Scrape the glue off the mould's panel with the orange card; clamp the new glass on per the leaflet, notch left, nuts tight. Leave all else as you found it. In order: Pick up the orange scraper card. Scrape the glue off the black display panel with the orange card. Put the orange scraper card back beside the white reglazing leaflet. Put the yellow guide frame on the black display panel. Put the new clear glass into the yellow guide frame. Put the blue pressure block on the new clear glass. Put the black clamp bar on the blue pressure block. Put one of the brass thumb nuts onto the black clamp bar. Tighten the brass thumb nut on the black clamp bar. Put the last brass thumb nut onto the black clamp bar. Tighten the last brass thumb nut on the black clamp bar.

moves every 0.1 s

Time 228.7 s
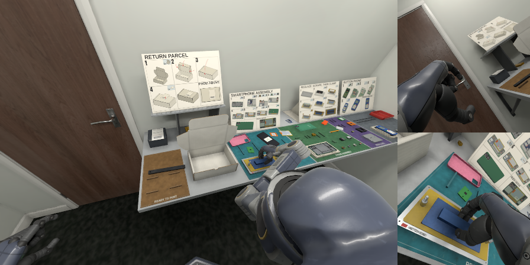C540 R596656374501600501477499597021t515527625i524563626m506564626r490543556l478542551e549627303 L390622281512557581492582443042t515492618i515414619m507456574r490460566l479461560e449637216 E470540

R500499499t500498500i500503500m500503500
Rt500497500i500504500m500504500
Rt500493500i500508500m500508500r500499502l500499501
Rt500493500i500509500m500508500r500497503l500500503
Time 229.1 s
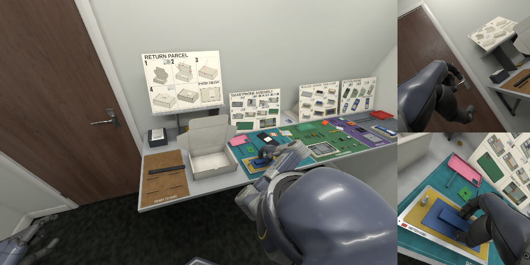C540 R596656374501600501477499597033t514522625i524570626m506571626r490542557l478541552e549627303 L390622281512557581492582443042t515492618i515414619m507456574r490460566l479461560e449637216 E470540

Ri500506500r500499505l500499504
Rr500499503
Rr500500502l501497504
Rr500500502l501498503
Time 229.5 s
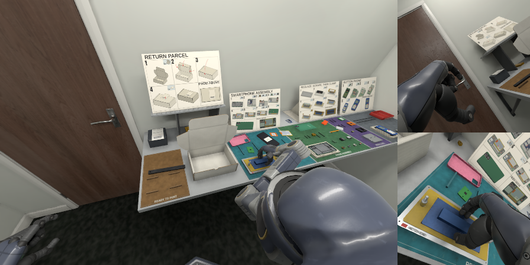C540 R596656374501600501477499597040t514519625i524574626m506574626r490541561l478539557e549627303 L390622281512557581492582443042t515492618i515414619m507456574r490460566l479461560e449637216 E470540

Rr500500502l501499503
Rr500500502
Rr500500502
R500495499r500500502l500500501
R500490499r500500502e498497505
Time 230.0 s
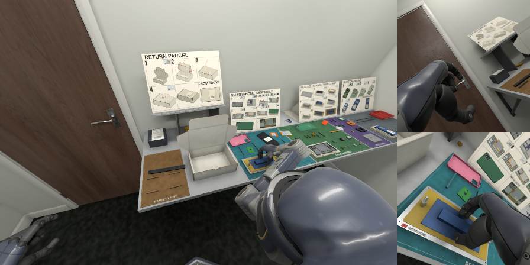C540 R596655374501600501477500597040t514519625i524574626m506574626r490541565l479539559e549627303 L390622281512557581492582443042t515492618i515414619m507456574r490460566l479461560e449637216 E470540

R500483499
R499475499
R500471499
R500473499
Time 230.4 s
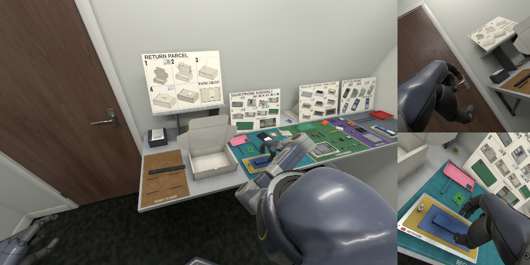C540 R596645374501600501477499597040t514519625i524574626m506574626r490541566l478539560e549625307 L390622281512557581492582443042t515492618i515414619m507456574r490460566l479461560e449637216 E470540

R500481498
R500491498
R500497499
hold
hold
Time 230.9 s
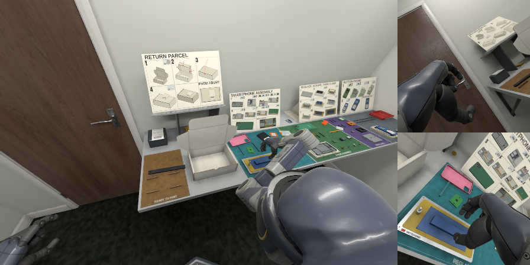C540 R596641374501600501477500597040t514519625i524574626m506574626r490541566l478539560e550623308 L390622281512557581492582443042t515492618i515414619m507456574r490460566l479461560e449637216 E470540

Rt501499500i500502500m500499499
Rt500493501i498509501m499491495
Rt500482501i495520501m499475477
Rt500474499i495525499m500474463
Rt500477497i496519497m499484462
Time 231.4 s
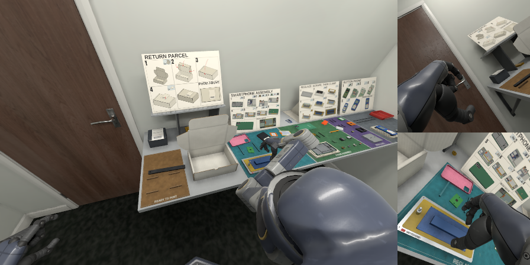C540 R596641374501600501477499597056t515501626i520595627m505549601r490541566l478539560e550623308 L390622281512557581492582443042t515492618i515414619m507456574r490460566l479461560e449637216 E470540

Ri498511497
Ri497504499m501499489
Rm501499494
Rt501499500
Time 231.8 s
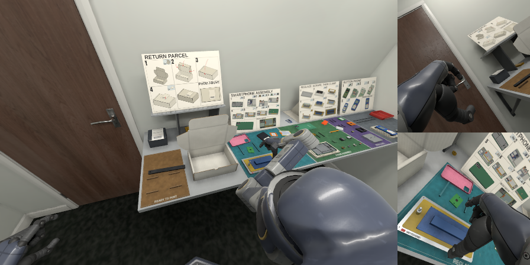C540 R596641374501600501477499597071t514488623i516605624m506544576r490541566l478539560e550623308 L390622281512557581492582443042t515492618i515414619m507456574r490460566l479461560e449637216 E470540

hold
hold
hold
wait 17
R485496497t499514502i499485502
